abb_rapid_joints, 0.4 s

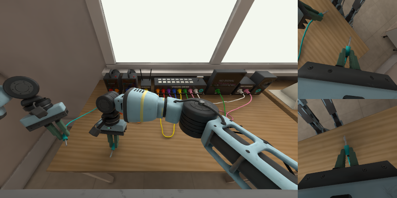R joints 100 -13 -89 67 99 -90 -94, 361 158 35, -42 4 -91, 10 100 0, 13. L joints 109 74 -86 112 111 -94 -104, 370 345 111, -34 -25 -91, -60 80 0, 13. Torso joints 414. Base. Head 0 46. Camera 191 0 502, 70 0 -72, 0 -100 0
T_ROB_R: MoveAbsJ [100.2,-13.0,-89.0,67.1,99.1,-90.3,-94.4], vmax, fine, tool0;
T_ROB_R: g_MoveTo 13.2;
T_ROB_L: MoveAbsJ [108.5,74.2,-86.1,112.5,111.0,-94.1,-104.3], vmax, fine, tool0;
T_ROB_L: g_MoveTo 13.1;
Set_torso [414.2];
Set_base [0.0,0.0,0.0];
Set_head [0.0,45.7];

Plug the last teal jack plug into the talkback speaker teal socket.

T_ROB_R: MoveAbsJ [106.9,0.0,-82.3,88.8,103.8,-86.4,-64.3], vmax, fine, tool0;
T_ROB_R: g_MoveTo 0.0;
T_ROB_L: MoveAbsJ [114.3,77.8,-81.9,119.0,118.2,-90.2,-77.0], vmax, fine, tool0;
T_ROB_L: g_MoveTo 0.1;
Set_base [0.0,-0.1,0.0];
